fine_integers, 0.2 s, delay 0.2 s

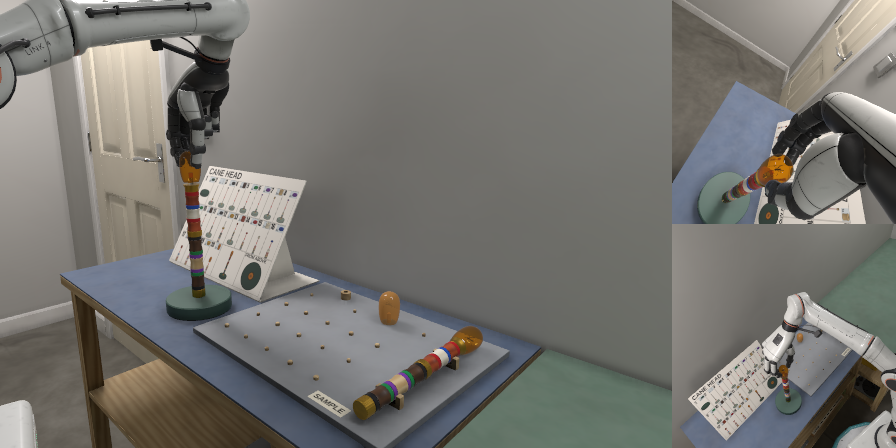R 515 283 332, -2 -2 -100, -5 100 -2, 33, tips 21 38 176, 33 94 178, 9 92 178, -14 57 92, -30 56 83. Base. Camera 220 -689 429, 54 80 -24, 83 -56 0
51534,28347,33156,792,-31204,250,3324,2096,3839,17617,3345,9398,17780,879,9187,17783,-1394,5739,9204,-2991,5582,8284,0,0,0

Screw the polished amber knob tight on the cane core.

51432,28330,33156,-7907,-30343,186,1740,2268,4769,17446,3345,8798,17680,879,8687,17583,-1389,5729,8620,-2886,5686,7730,1,-8,-2
